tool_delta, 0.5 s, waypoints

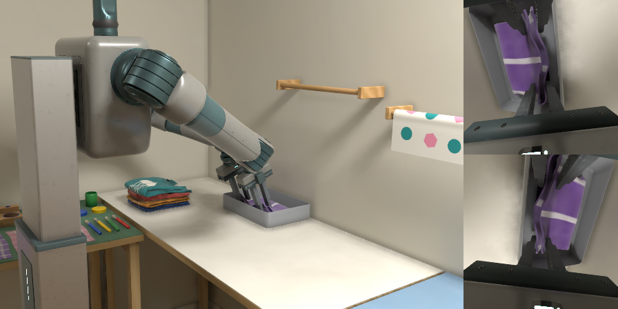R 127 582 1849, 30 93 20, 78 -36 52, 26. L 50 581 1964, 29 94 20, -78 35 -52, 26. Base. Camera 631, 0 20 98, 100 -1 0

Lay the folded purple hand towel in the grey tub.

R501501488504500500500 L501501488496500500500 B500500500
